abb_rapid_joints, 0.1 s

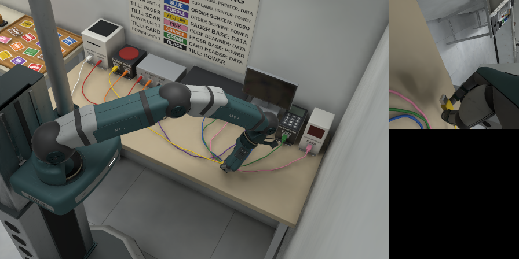R joints -44 69 56 91 122, 431 385 903, -49 23 -84, -4 -97 -24, 5, tips 15 33 124, 16 61 126, 6 45 66. Torso joints 711. Base. Camera 666 -475 2039, -26 62 -74, 89 45 6
MoveAbsJ [-43.9,68.9,55.5,90.9,122.5], vmax, fine, tool0;
g_MoveTo 4.7;
Set_thumb [15.4,32.9,124.0];
Set_index [15.5,60.6,125.9];
Set_middle [6.5,44.6,65.5];
Set_torso [711.5];
Set_base [0.0,0.0,0.0];

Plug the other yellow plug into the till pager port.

MoveAbsJ [-44.3,63.4,63.6,80.1,112.4], vmax, fine, tool0;
g_MoveTo 0.0;
Set_thumb [16.4,42.9,121.0];
Set_index [17.5,49.6,122.9];
Set_middle [6.4,44.6,64.0];
Set_base [0.2,0.0,0.0];
